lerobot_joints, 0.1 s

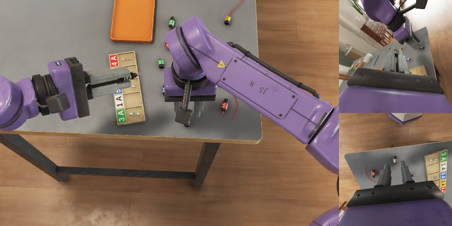R joints 115 53 69 102 74 112 -166, 480 -239 50, -13 1 -99, 9 100 0, 28. L joints 118 29 64 106 27 -7 35, 512 -117 163, 26 -93 -27, -66 4 -75, 11. Torso joints 577. Camera 200 -170 769, 36 -4 -93, -11 -99 0
{"right_j1.pos": 115.2, "right_j2.pos": 53.0, "right_j3.pos": 69.4, "right_j4.pos": 101.7, "right_j5.pos": 73.9, "right_j6.pos": 111.9, "right_j7.pos": -165.7, "right_grip.pos": 30, "left_j1.pos": 117.8, "left_j2.pos": 29.4, "left_j3.pos": 64.2, "left_j4.pos": 105.9, "left_j5.pos": 26.7, "left_j6.pos": -7.2, "left_j7.pos": 35.0, "left_grip.pos": 11, "t1.pos": 577.0}

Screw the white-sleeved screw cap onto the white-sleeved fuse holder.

{"right_j1.pos": 115.2, "right_j2.pos": 53.0, "right_j3.pos": 69.4, "right_j4.pos": 101.6, "right_j5.pos": 73.9, "right_j6.pos": 111.9, "right_j7.pos": -165.7, "right_grip.pos": 30, "left_j1.pos": 120.9, "left_j2.pos": 27.9, "left_j3.pos": 60.9, "left_j4.pos": 105.8, "left_j5.pos": 45.3, "left_j6.pos": -8.9, "left_j7.pos": 57.7, "left_grip.pos": 0, "t1.pos": 577.0}
